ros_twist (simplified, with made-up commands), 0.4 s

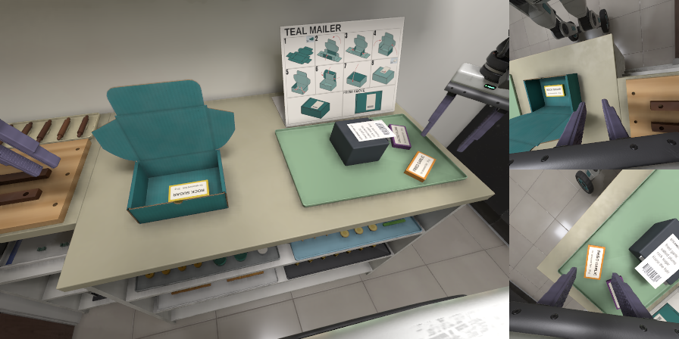R 466 -578 957, 0 0 -100, 82 58 0, 74. L 515 332 1013, 0 -34 -94, -1 94 -34, 34. Base. Head -12 50. Camera 145 -16 1345, 63 -13 -77, -21 -98 0

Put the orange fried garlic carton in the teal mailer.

right_twist: {linear: {x: -0.004, y: 0.007, z: -0.120}, angular: {x: 0.00, y: 0.00, z: 0.00}}
right_gripper: {position: 0.074}
left_twist: {linear: {x: 0.000, y: 0.000, z: 0.000}, angular: {x: 0.00, y: 0.00, z: 0.00}}
left_gripper: {position: 0.034}
cmd_vel: {linear: {x: 0.000, y: 0.000}, angular: {z: 0.000}}
head: {pan: 0.00, tilt: 0.00}
